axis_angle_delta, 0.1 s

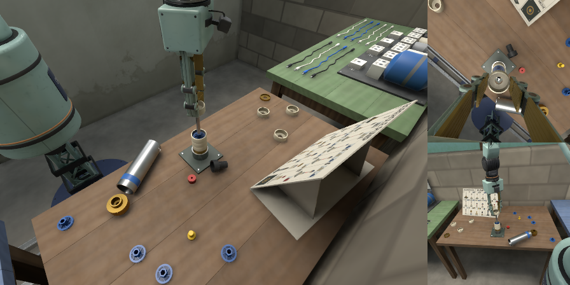R 405 -509 243, -1 0 -100, -81 -59 0, 51. Camera 136 -888 584, 44 50 -74, 75 -67 0

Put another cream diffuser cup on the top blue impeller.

position: 0.0 -0.1 -4.9; rotation: -0.60 -0.80 -0.11 0.2; gripper: 4.2
